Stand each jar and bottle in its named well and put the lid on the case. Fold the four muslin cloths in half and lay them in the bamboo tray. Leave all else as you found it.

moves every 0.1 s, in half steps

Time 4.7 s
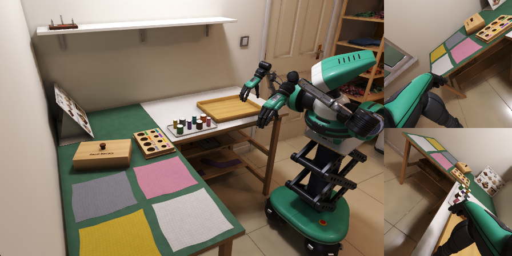C528 R594659656500600500414500450096t515488623i521606624m504606625r487607622l472604602e652678702 L587638531499600500586501551096t515512623i521394624m504394625r487393622l472396602e670621491

hold
R502494500 L502492500
R502480500e489494494 L504478501e493506505
R504464501500500502500e486482491 L504462503500500502500e490502510
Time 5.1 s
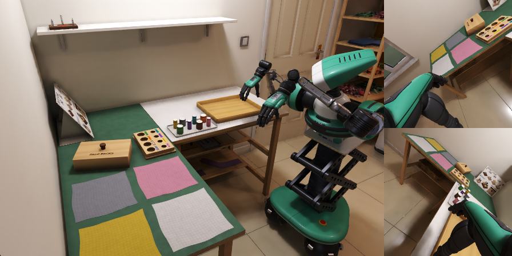C528 R594656656500600500414500450096t515488623i521606624m504606625r487607622l472604602e650678702 L587635531499600500586501551096t515512623i521394624m504394625r487393622l472396602e669622492

R504452501e489466494 L504448503e494486517
R504446503e488458498 L504446501e494478519
R500440500e484450499 L502440500498500500500e496472522
R500448500500500500500e490452500 L500450500e498470520
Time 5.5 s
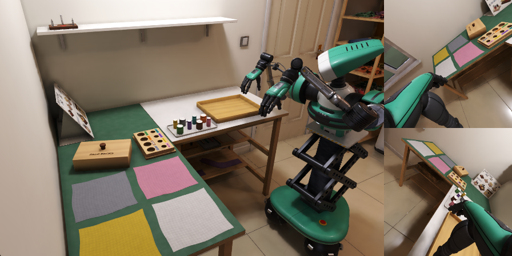C528 R595644656499600500414499450096t515488623i521606624m504606625r487607622l472604602e647669701 L587622531498600499586502551096t515512623i521394624m504394625r487393622l472396602e668617496

R500458500e498462500 L500462500e501474515
R500462500e500464498 L500466500e503476513
R498460498e500462498 L500462500e503472515
R500460498e500460498 L498462500e503472517
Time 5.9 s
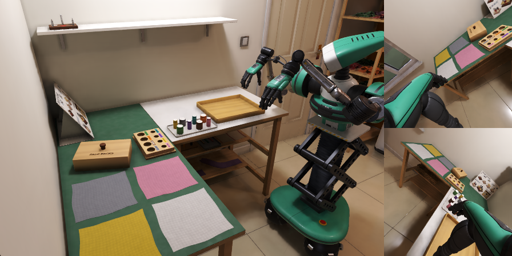C528 R594637656499600500414499450096t515488623i521606624m504606625r487607622l472604602e646660701 L587616531498600499586502551096t515512623i521394624m504394625r487393622l472396602e669611499

R500460500e499462496 L498462500e500476518
R498462500e497464493 L498466500500500498500e498480518
R498472498e502472492 L496474497e498486518
R498486498500500498500e500486490 Le497502514
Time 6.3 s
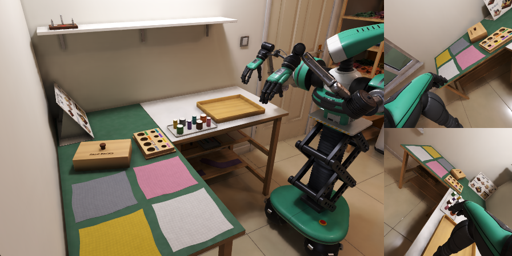C528 R594630656499600500413499450096t515488623i521606624m504606625r487607622l472604602e646653700 L587608531499600500586501551096t515512623i521394624m504394625r487393622l472396602e669606503

R498496498e498498491 L498500500
hold
L500500500500500500500
hold
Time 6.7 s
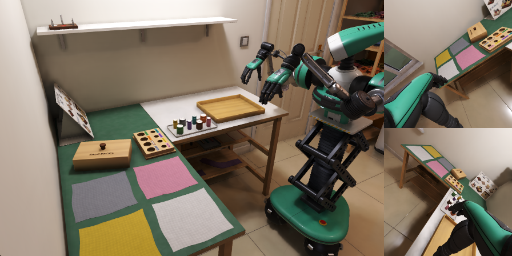C528 R594629656500600500414500450096t515488623i521606624m504606625r487607622l472604602e646652698 L586609531499600500586501551096t515512623i521394624m504394625r487393622l472396602e668607504

hold
hold
Ri501500500r500489501l500498501
Ri502500500m501500500r500458494l502476507
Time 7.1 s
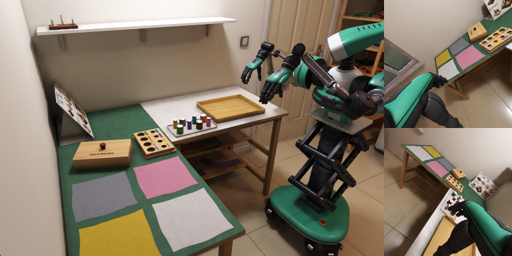C528 R594629656500600500414500450096t515488623i521606624m504606625r487604622l472604603e646652698 L587609531499600500586501551096t515512623i521394624m504394625r487393622l472396602e668607504

Ri502500500m502500500r502437467l506446496
Rm502500500r503450448l507439468
Rl505462455
Rl501489465
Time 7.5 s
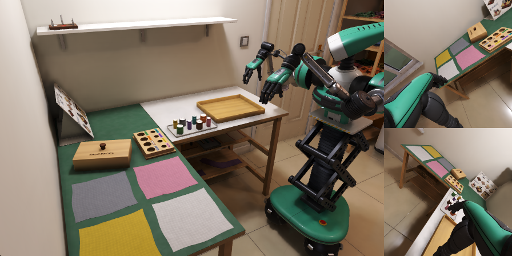C528 R594629656500600500413500450096t515488623i523606624m506606625r490539572l479537570e646652698 L587608531499600500586501551096t515512623i521394624m504394625r487393622l472396602e668607504

Rl500500486
Rr500501495l501500495
Rl501501497 B501500500
Rr500500498l501501499 B504500500
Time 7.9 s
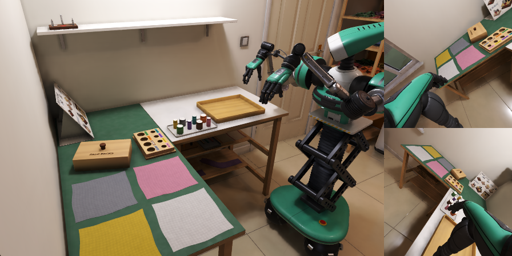C528 R594629656500600500414500450096t515488623i523606624m506606625r490540567l479538560e646652698 L587608531499600500586501551096t515512623i521394624m504394625r487393622l472396602e668607504

Rr500500499l500501499 B508500500
B511500500
B515499500
L498500498 B519499500
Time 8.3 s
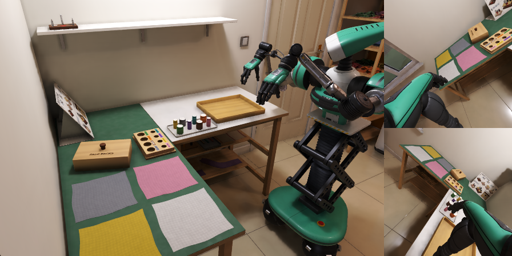C528 R589629653500600500414500450096t515488623i523606624m506606625r490540566l479539560e642652696 L582608528499600500586501551096t515512623i521394624m504394625r487393622l472396602e664607502

B523499500
B526500500
B529499500
B532499500
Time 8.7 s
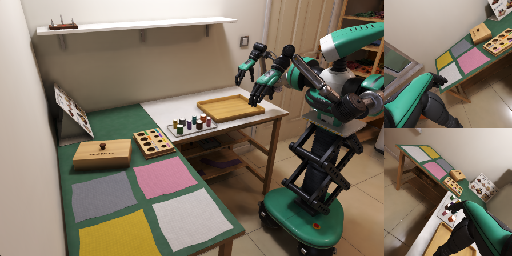C528 R579629648500600500414500450096t515488623i523606624m506606625r490540566l479539560e632652691 L572608523499600500586501551096t515512623i521394624m504394625r487393622l472396602e655607497

B534499500
B537499499
B539499499
B541499500
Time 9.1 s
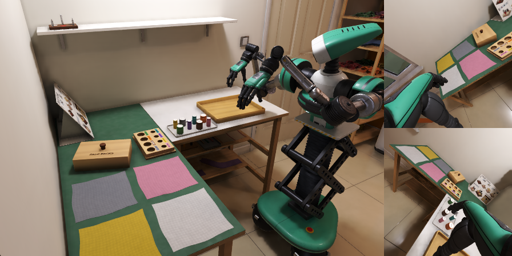C528 R567629641500600500413500450096t515488623i523606624m506606625r490540566l479539560e619652684 L560608516499600500586501550096t515512623i521394624m504394625r487393622l472396602e641607489

B543499500
B544499500
B545499500
L500500500 B545499500
